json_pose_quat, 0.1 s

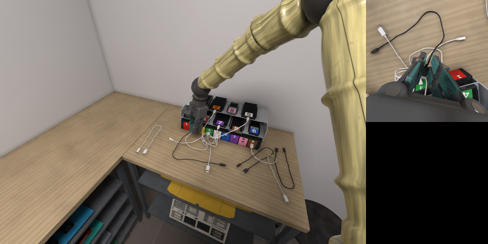R 766 -51 119, -5 7 -100, 84 54 0, 15. Base. Head 1 38. Camera 137 1 649, 79 1 -61, 2 -100 0
{"arm": {"position": [0.766, -0.051, 0.119], "rotation": [0.040, -0.479, -0.877, -0.019], "gripper": 0.015}, "base": [0.000, 0.000, 0.000], "head": [0.018, 0.657]}

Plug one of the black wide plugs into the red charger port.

{"arm": {"position": [0.798, -0.010, 0.114], "rotation": [0.040, -0.339, -0.940, -0.017], "gripper": 0.000}}
